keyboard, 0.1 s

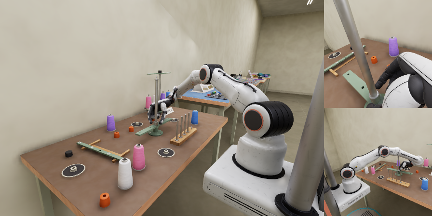R -30 376 1022, -7 71 -70, -99 0 10, 23, tips 22 35 177, 22 97 178, 9 62 105, -14 57 94, -31 55 85. Base. Camera 458, 1 27 96, 100 -3 0

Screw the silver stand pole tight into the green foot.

-
